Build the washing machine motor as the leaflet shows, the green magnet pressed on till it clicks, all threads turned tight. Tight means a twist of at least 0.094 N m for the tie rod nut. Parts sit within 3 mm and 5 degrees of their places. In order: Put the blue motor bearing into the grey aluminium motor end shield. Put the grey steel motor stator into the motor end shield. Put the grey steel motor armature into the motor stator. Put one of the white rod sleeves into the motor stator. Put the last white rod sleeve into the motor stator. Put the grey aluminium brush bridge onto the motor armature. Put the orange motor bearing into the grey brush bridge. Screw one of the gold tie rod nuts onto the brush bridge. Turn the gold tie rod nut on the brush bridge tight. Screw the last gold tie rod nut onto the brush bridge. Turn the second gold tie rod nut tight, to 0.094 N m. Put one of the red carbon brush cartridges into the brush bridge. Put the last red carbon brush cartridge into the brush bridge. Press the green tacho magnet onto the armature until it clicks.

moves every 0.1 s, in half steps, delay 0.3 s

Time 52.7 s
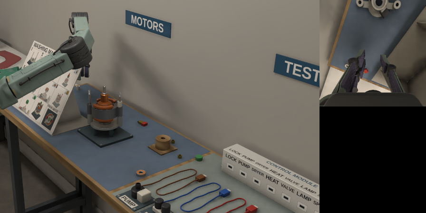C522 R414666738499600500464500407038e425615649

R480544568494500506500e457508577
R478546576496500503500e448506581
R479538577e441504577
R479530577502502496500e437506573
R480520576506500494500e437504564
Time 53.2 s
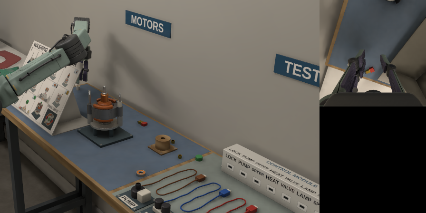C522 R410676753495600494464493407038e415616666

R482510568508500493500e443502552
R486500556508500493500e450500539
R490496540507500495500e465500527
R493498521e483498511
R498500508
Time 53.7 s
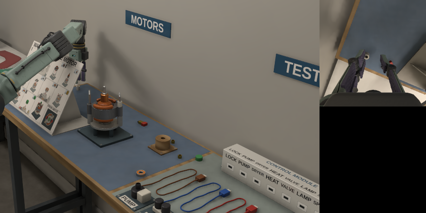C522 R405681771498600498463497407038e399618682

R502500501
hold
hold
R500504500
R500526500501498498500
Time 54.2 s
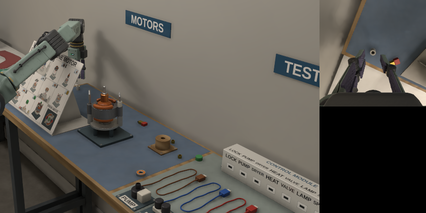C522 R404680774500600500463500407038e397618684

R501554498
R500558496
R499534497
hold
hold
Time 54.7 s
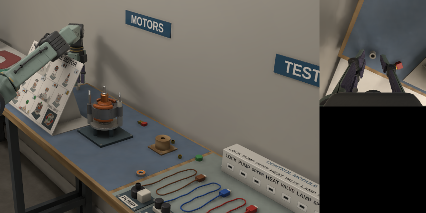C522 R404689773500600500464500407038e399620683

R500500500500500500462
hold
hold
hold
hold
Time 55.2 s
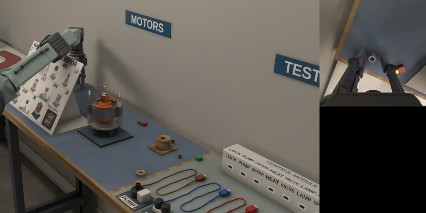C522 R404690773500600500464500407034e399620683

hold
hold
hold
hold
hold
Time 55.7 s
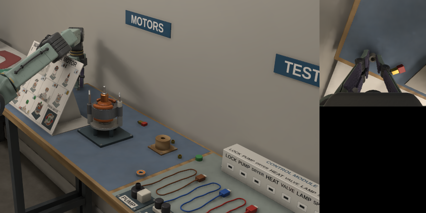C522 R404690773500600500464500407016e399620683

hold
R501496494
R503490481500498500500e519490481
R507480465500496500500e538488463
R511470449500494500500e548482448
R514456439499492502500e552480437
R518440428499490502500e556482428
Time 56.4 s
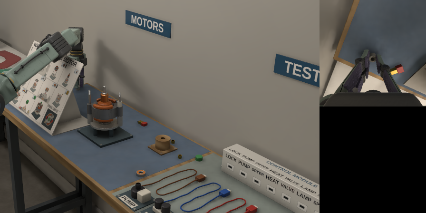C522 R404689771501600500465500406016e403619679

R521426421499488502500e556486423
R526418416499488502500e554490420
R529416420497488501500e544496430
R529420425497490501500e537500438
R526432434497494501500e527502449
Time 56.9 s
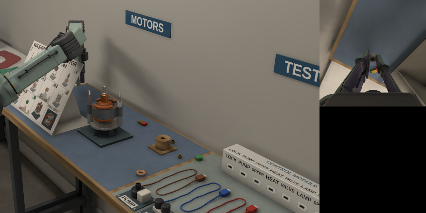C522 R409674753500600501473501404016e418614660

R520448449497496501500e519502465
R513466466497496501500e511502479
hold
hold
hold
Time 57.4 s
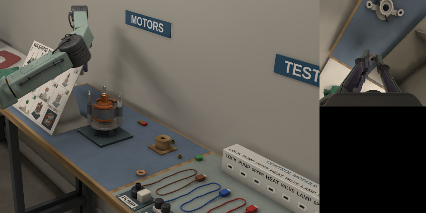C522 R415656736500600501480501402016e425613647

R500500500
R501498498
R505494487
R510490469500502500500
R521482443
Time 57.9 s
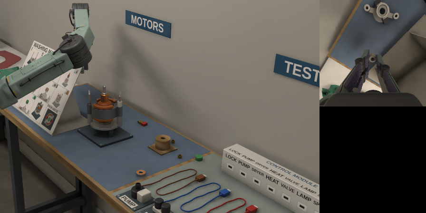C522 R416655735500600500481500402016e425613647

R530474418500504500500
R536470402499506502500
R538468394499506502500
R541466393497506501500
R543464394497506501500
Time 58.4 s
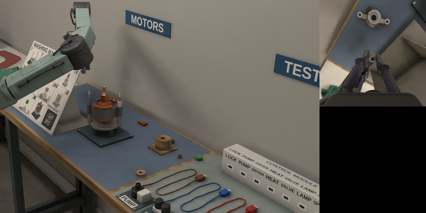C522 R421651722501600501478501402016e429611631

R544464392497508501500
R544464392
R540466390
R533472391500498500500
R523480383500486500500
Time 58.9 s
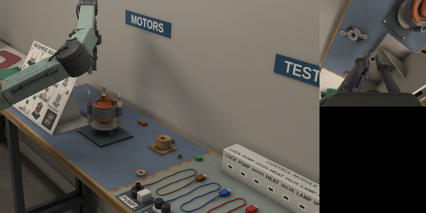C522 R432642693500600500472500404016e429609605

R511488381497470501500e480524406
R496504396497456501500e470514412
R482518418497446501500e472516424
R482528448497454501500e479514446
R491530475499470502500e481502467
